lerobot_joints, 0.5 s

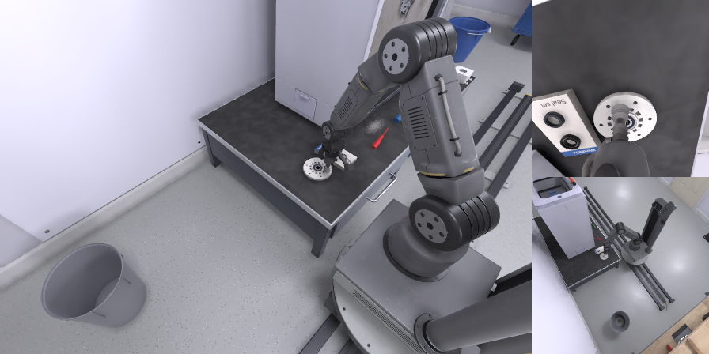R joints 19 38 -1 121 1 21 -21, 428 -133 357, 0 0 -100, 0 100 0, 0. Torso joints 42. Base. Camera 116 459 1101, 47 -43 -77, -69 -72 -2
{"j1.pos": 19.4, "j2.pos": 38.3, "j3.pos": -0.5, "j4.pos": 120.9, "j5.pos": 1.0, "j6.pos": 20.9, "j7.pos": -20.8, "grip.pos": 0, "t1.pos": 42.5, "forward.pos": 0.0, "left.pos": 0.0, "turn_left.pos": 0.0}

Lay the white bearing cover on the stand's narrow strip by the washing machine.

{"j1.pos": 19.2, "j2.pos": 41.7, "j3.pos": -0.5, "j4.pos": 120.3, "j5.pos": 1.0, "j6.pos": 18.1, "j7.pos": -20.6, "grip.pos": 0, "t1.pos": 42.3, "forward.pos": 0.0, "left.pos": -0.1, "turn_left.pos": 0.0}
